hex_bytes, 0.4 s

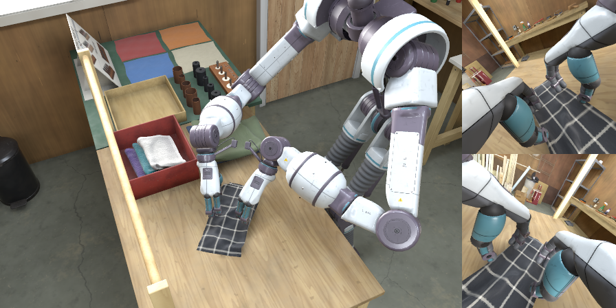R -94 1161 914, 12 99 -4, -10 -3 -99, 46, tips 21 25 153, 30 91 155, 6 91 154. L 9 1163 888, -12 99 4, 47 2 88, 46, tips 21 -25 154, 30 -91 154, 6 -91 155. Base. Camera 1221, -3 71 71, 100 4 0

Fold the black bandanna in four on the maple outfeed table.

7F97FC8578108177FE9C48008008008008008008008008007EB7FD84B8008008009DD800800800800800800800800800800800800
